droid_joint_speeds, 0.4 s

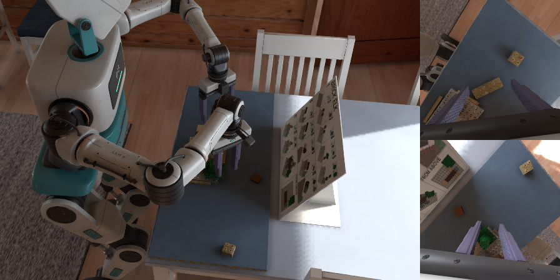R joints 93 33 -92 97 -87 90 -57, 470 -130 138, -1 0 -100, -86 -51 0, 45. L joints 90 45 -101 108 -93 80 12, 435 193 70, 0 0 -100, 78 63 0, 108. Torso joints 303. Base. Camera 438 -1028 1224, -1 68 -73, 100 3 1

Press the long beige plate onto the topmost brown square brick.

[-0.09, 0.02, -0.03, -0.43, -0.07, -0.06, -1.12, 0.64, -0.06, -0.13, 0.01, -0.10, -0.03, -0.01, 0.63, 0.16, 0.000, 0.000, 0.000, 0.000]
